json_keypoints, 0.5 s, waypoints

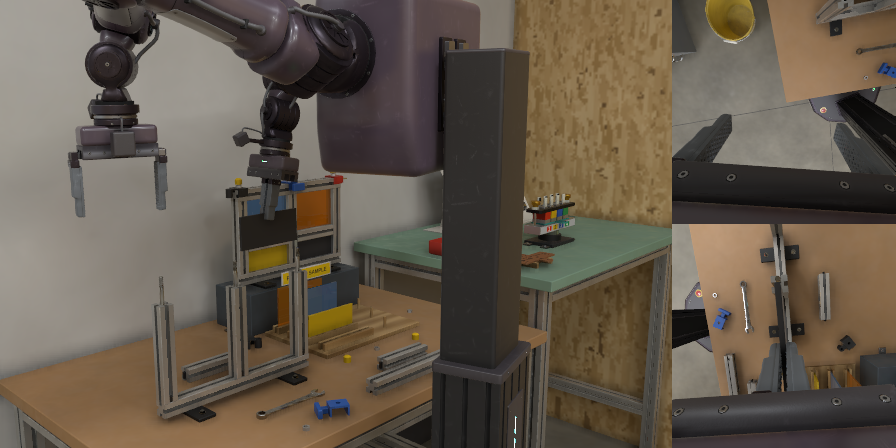R 401 -124 1085, 4 20 -98, 97 -26 -1, 5. L 363 307 1168, -1 0 -100, -50 -87 0, 110. Base. Camera -467 1083 1344, 49 -85 -19, -86 -50 -1
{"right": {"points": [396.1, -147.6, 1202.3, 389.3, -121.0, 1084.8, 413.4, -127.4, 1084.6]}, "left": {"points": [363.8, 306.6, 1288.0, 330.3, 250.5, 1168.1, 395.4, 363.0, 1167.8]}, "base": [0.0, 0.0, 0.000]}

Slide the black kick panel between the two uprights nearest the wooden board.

{"right": {"points": [397.0, -139.3, 1141.4, 393.0, -112.6, 1024.1, 412.3, -117.7, 1023.9]}, "left": {"points": [363.7, 305.3, 1288.8, 330.2, 249.2, 1169.0, 395.4, 361.7, 1168.6]}, "base": [0.1, 0.1, 0.000]}
